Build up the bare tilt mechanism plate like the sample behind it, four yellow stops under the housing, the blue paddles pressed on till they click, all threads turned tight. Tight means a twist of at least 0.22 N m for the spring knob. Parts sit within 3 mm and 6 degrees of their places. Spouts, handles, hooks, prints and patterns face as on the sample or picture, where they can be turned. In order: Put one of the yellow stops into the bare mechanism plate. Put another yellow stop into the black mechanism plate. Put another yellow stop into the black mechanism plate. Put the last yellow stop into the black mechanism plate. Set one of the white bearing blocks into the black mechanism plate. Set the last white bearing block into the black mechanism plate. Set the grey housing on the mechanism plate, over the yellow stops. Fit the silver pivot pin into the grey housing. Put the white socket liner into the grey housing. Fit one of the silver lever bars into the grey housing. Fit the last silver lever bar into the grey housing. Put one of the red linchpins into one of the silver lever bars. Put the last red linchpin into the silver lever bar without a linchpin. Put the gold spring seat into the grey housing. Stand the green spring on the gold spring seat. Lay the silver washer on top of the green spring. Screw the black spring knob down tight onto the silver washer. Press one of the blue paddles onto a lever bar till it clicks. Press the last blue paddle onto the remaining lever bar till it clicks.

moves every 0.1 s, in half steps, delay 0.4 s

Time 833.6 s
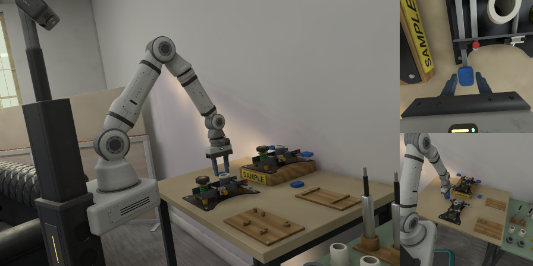C507 R512591583501600500412501453044e467455558

R566492438500560500500
R573488429500568500500
R576488426500570500500
R578490426500572500500
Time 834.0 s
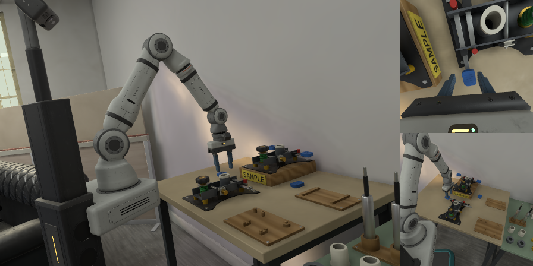C507 R517586579501600500406501466052e466453554

R578490426500572500500
R576490426500572500500
R576490426500572498500
R576490428498570498500
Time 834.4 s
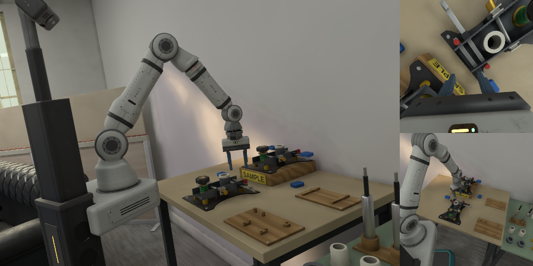C507 R534583562501600500402501519052e475456544

R577488432498568500500
R576490446500560500500
R577494462500548500500
R578500489500532500500
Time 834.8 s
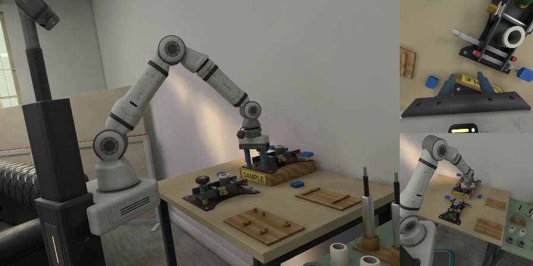C507 R550581547501600501425500566052e482461536

R579508512500520498500
R572526527
R559542530
R538552522500500500500
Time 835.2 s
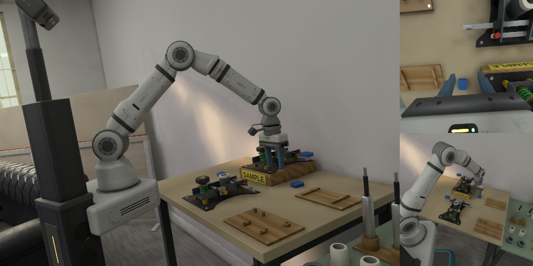C507 R564579537501600501454500589052e488467532

R522554513
R509544506
R504530503
R500514500
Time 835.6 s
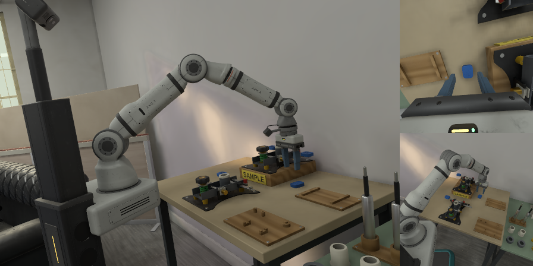C507 R579584541501600501463500593052e498480534

hold
hold
hold
R500506500
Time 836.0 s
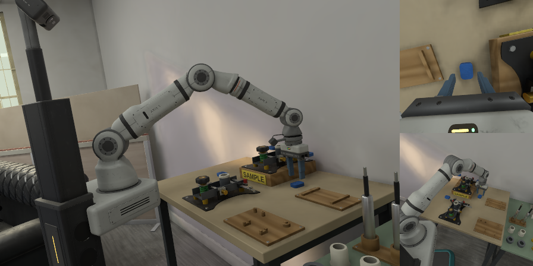C507 R582594543501600501463499593052e502488535

R500516500
R500528502
R500534502500498500500
R498528500
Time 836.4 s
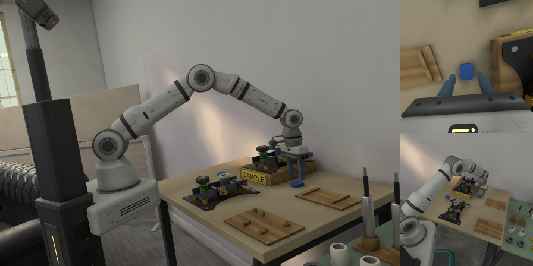C507 R582594543501600501463499593052e502488535

R498520500500500500460
R500508500500500500460
R500502500500500500460
R500500500500500500460
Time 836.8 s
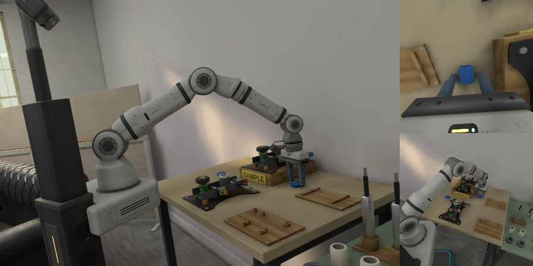C507 R582601543501600501462499592052e504491536

R500500500500500500460
hold
R500498500
R500490500
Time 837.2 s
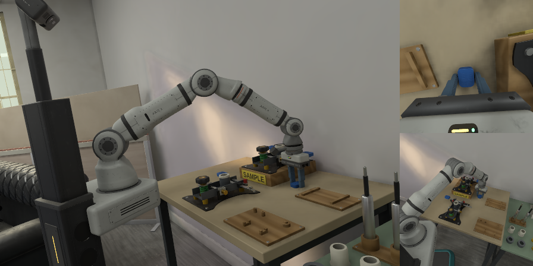C507 R582602543501600501462499593036e504492536

R498480500500502500500
R493472496500508500500
R483472493500514500500
R467476489500528500500
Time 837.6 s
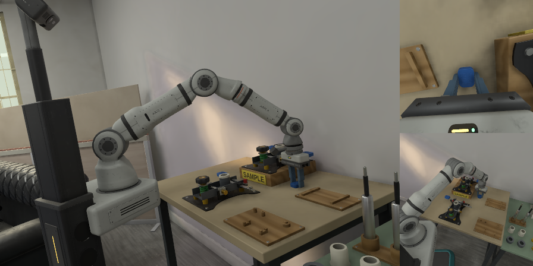C507 R582601543501600501462499592035e504492536

R454480485500542500500
R439480479500554502500
R429478476500562502500
R424474474500568502500
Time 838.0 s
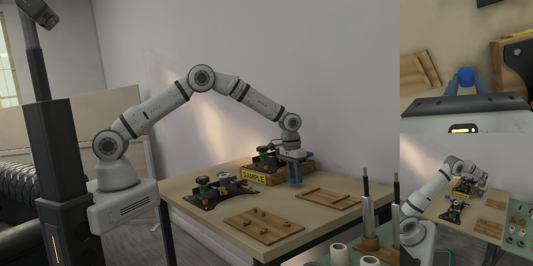C507 R580596542501600501469499595035e502488535

R422474474500570502500
R424476474500570502500
R424476474500568500500
R424476474500568500500
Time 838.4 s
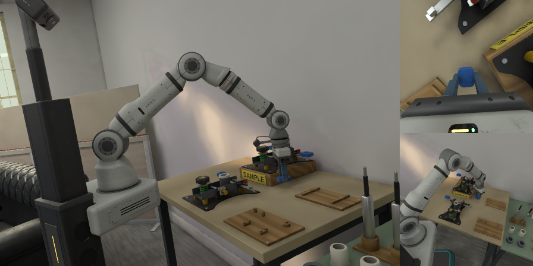C507 R564591537501600501516499599035e493473532

R426476475500566502500
R437482479502558502500
R448490483502548502500
R462504486500534500500
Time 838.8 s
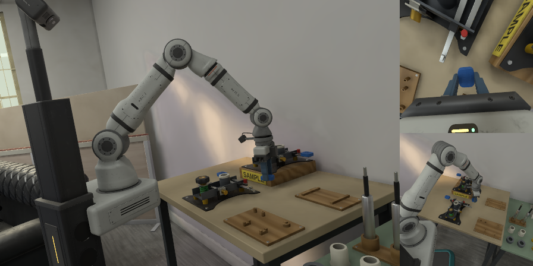C507 R548586532501600501562499579035e483461529

R475518491500522500500
R489524496500512500500
R496522499
R498512500
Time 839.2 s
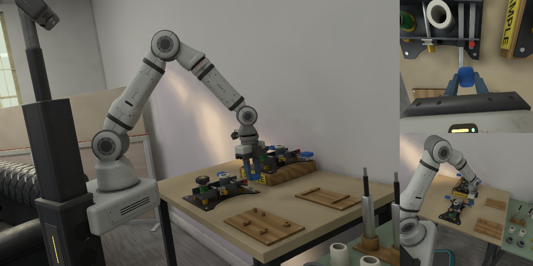C507 R537584528501600502585499552035e476456527

hold
R500500500
hold
hold
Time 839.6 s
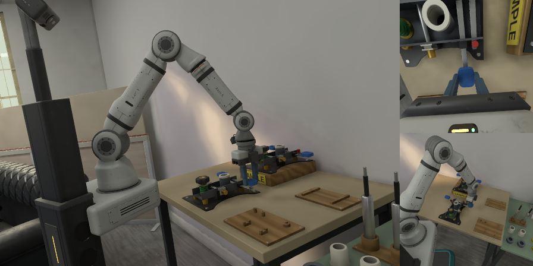C507 R535589527501600502588499547035e478457527

hold
R500506500
R500514502
R500516502
R500516500
R500518500
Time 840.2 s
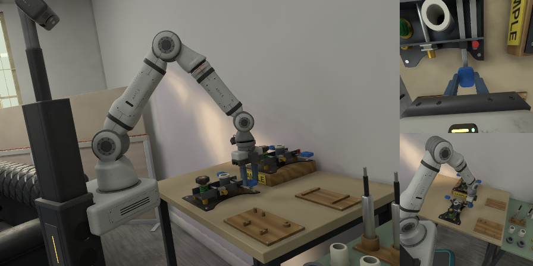C507 R535589527501600502588499547035e478457527

R500522500
R500522500
R500528500
R500528500
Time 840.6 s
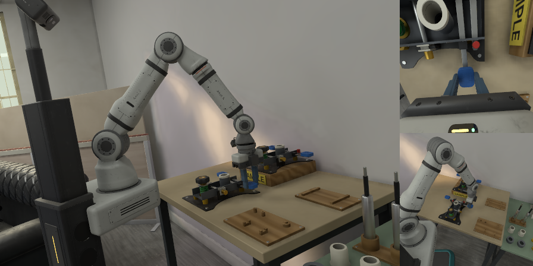C507 R535592527501600502588499547035e480459527

hold
hold
R500518502
R500508502
